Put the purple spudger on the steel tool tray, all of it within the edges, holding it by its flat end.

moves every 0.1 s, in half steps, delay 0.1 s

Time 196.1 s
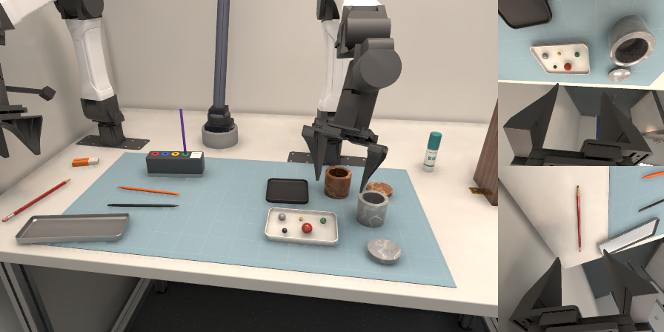C528 R381583423508592462597484480075 L537586391473588461587505451075

hold
L500500500501498502500
L499500502504496505500
L495498504510492512500
L490496507518488520500
L479492512522484525500
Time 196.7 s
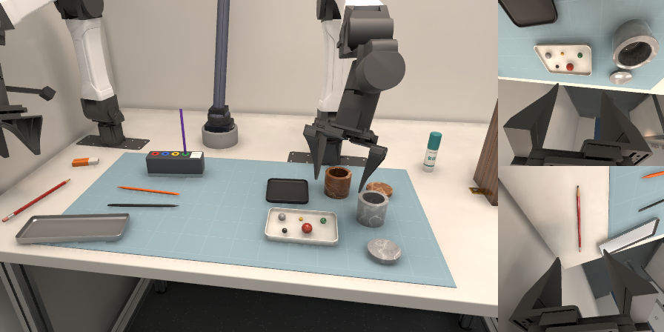C528 R381583423508592462597484480075 L536586392468588465588515456075

L469488521524480526500
L460484528527480523500
L454482530529480523500
L449478533531480520500
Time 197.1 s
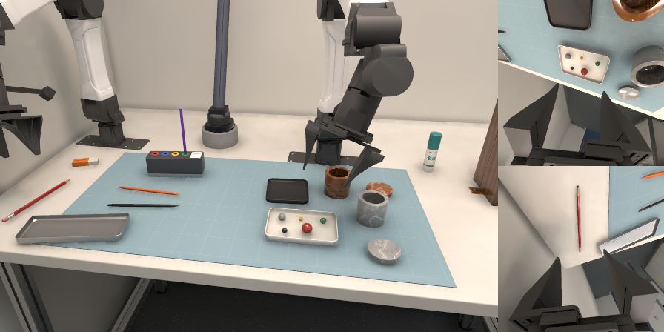C528 R381583423508592462597484480075 L529583397457587476589536473075

L445474541533482520500
L438472545532482518500
L435474548534482515500
L429472549535482513500
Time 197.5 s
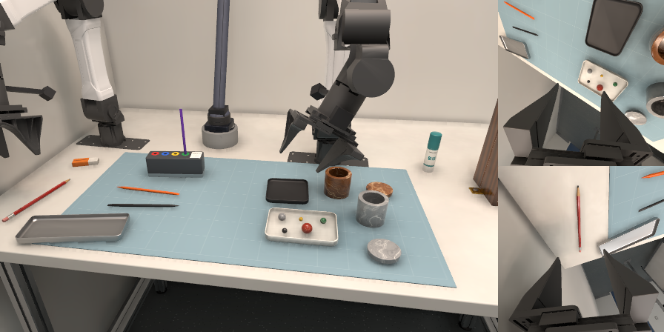C528 R381583423508592462597484480075 L517578406449585490586551494075

L427468552534482511500
L426466552534482509500
L426466552536482509500
L426468552537482506500
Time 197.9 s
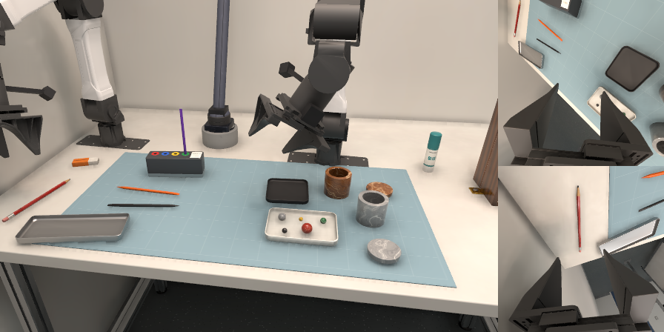C528 R381583423508592462597484480075 L502573416444583504582555518075

L428470554537482504500
L429472556536484502500
L430472555537484500491
L434474552537484498500
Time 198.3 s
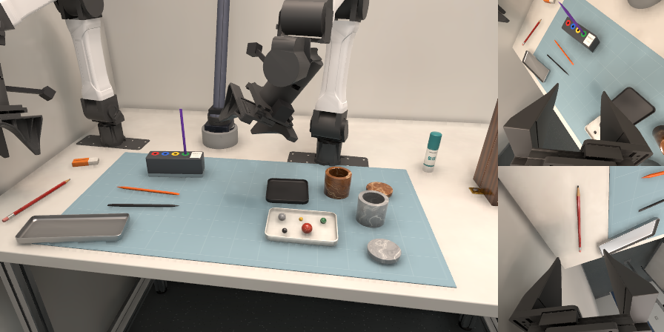C528 R381583423508592462597484480075 L488568427442579518578548540066

L437478549537484498492
L440486544538484495500
L441492542538486493491
L446496538537486490500
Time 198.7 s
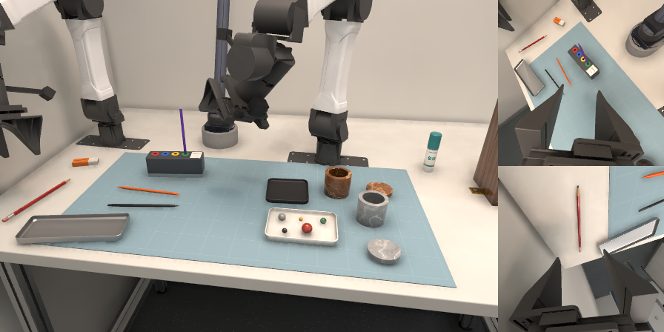C528 R381583423508592462597484480075 L476565436442575532574532559049

L454498536537486490491
L459500532536488488500
L466506526534488488500
L476510519528490488500
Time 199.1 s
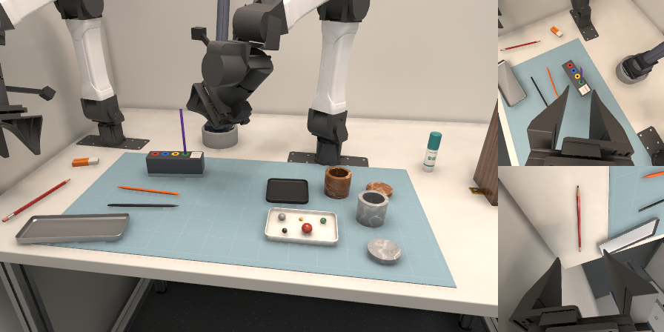C528 R381583423508592462597484480075 L468565443445570545570510571040

L485508513521494492500
L491504507511496495500
L495504504506498498500
hold
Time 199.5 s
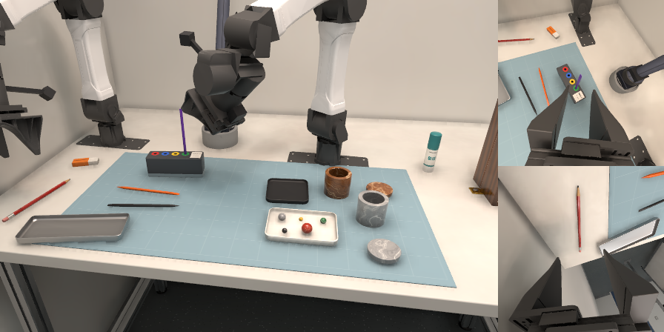C528 R381583423508592462597484480075 L467566444446568549568500574040

hold
hold
L495506504
L488512508502500499495
L481522514502500501500
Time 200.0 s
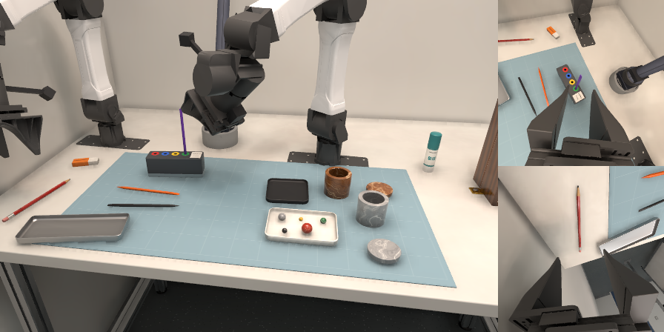C528 R381583423508592462597484480075 L466566445446568549568500574039

L476528517502500501494
L476530519502500501500
L480526516502500501495
L487518512
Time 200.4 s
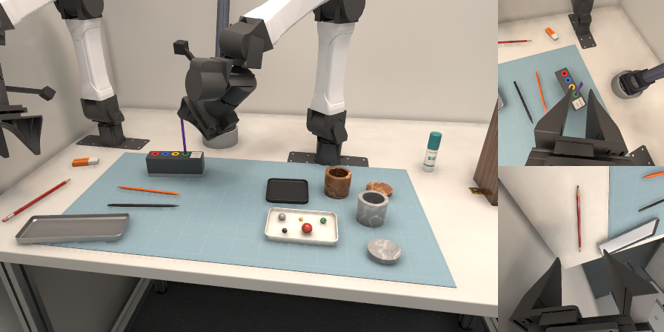C528 R381583423508592462597484480075 L462571448445567550568500574024

L492512509
hold
hold
hold
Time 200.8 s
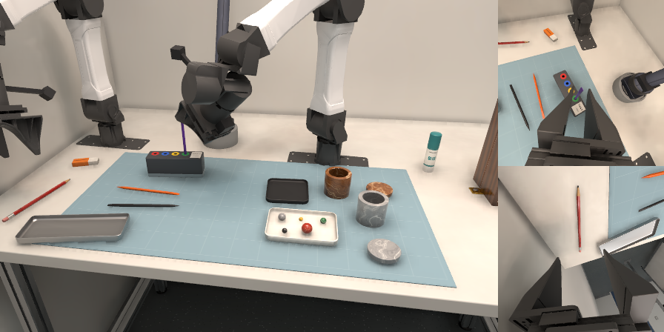C528 R381583423508592462597484480075 L460573449445566550568500574024

L499504502500500500476
hold
hold
L500504500
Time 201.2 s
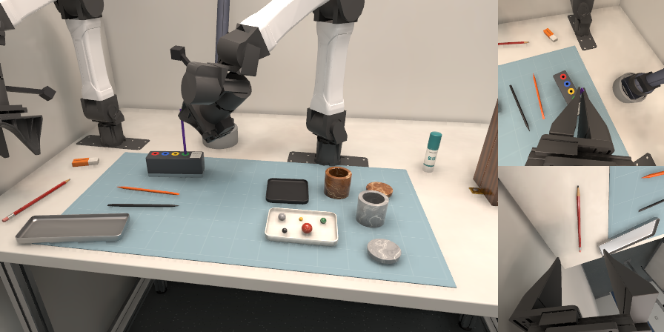C528 R381583423508592462597484480075 L460573449444566550568501574005

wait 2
L501494502
L501482502
L499462502
L498444501498502501500
L498438501491506507500
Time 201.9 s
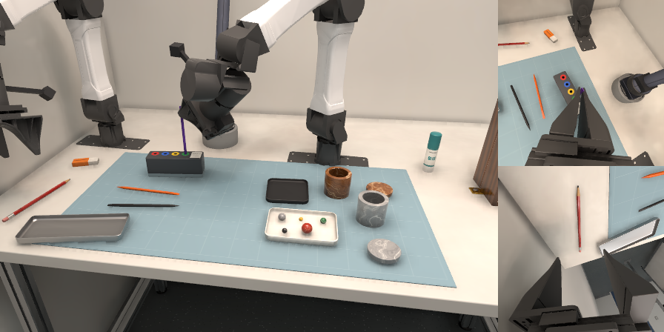C528 R381583423508592462597484480075 L460569449445566551568500574005

L498446499485512513500
L496462495476516517500
L493472491471520521500
L492484488469522521500
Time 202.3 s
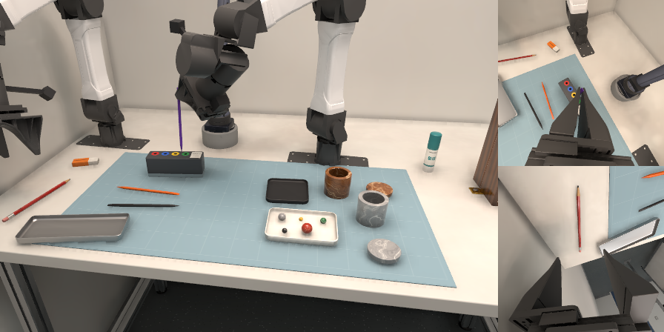C528 R381583423508592462597484480075 L459560448443567548573514567005

L490490486469524521500
L488498480470524519500
L484500473468522519500
L482504468468522519500
